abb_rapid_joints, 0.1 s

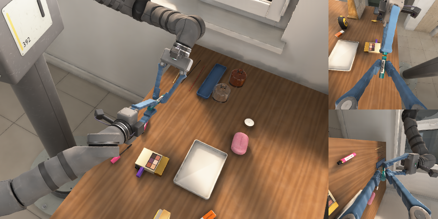R joints 38 51 -51 113 -88 42 -156, 504 -47 966, 24 91 -34, -7 36 93, 13. L joints 53 26 -46 91 -120 104 -86, 519 7 957, -18 -69 -71, -97 26 0, 13. Camera 668 -603 1700, -13 60 -79, 96 28 6
T_ROB_R: MoveAbsJ [37.6,50.8,-51.2,113.3,-87.9,41.8,-156.0], vmax, fine, tool0;
T_ROB_R: g_MoveTo 13.1;
T_ROB_L: MoveAbsJ [52.6,26.3,-46.3,91.3,-119.8,103.7,-86.3], vmax, fine, tool0;
T_ROB_L: g_MoveTo 13.1;

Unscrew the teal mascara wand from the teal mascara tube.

T_ROB_R: MoveAbsJ [38.0,50.9,-51.5,113.4,-88.4,42.0,-155.2], vmax, fine, tool0;
T_ROB_R: g_MoveTo 28.2;
T_ROB_L: MoveAbsJ [52.7,26.3,-46.4,91.3,-119.8,103.7,-86.4], vmax, fine, tool0;
T_ROB_L: g_MoveTo 0.0;
